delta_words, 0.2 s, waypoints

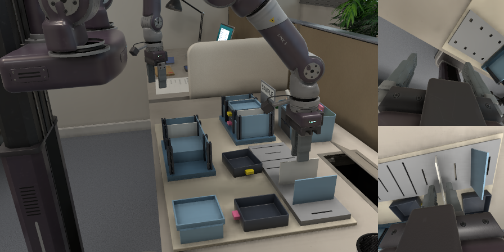R 260 423 792, 0 100 1, 14 1 -99, 22. L -144 357 1315, -1 100 -1, 48 0 -88, 94. Base. Camera 534, -2 39 92, 100 5 0

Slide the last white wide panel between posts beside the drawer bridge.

R down 19 L right 0 B500500500
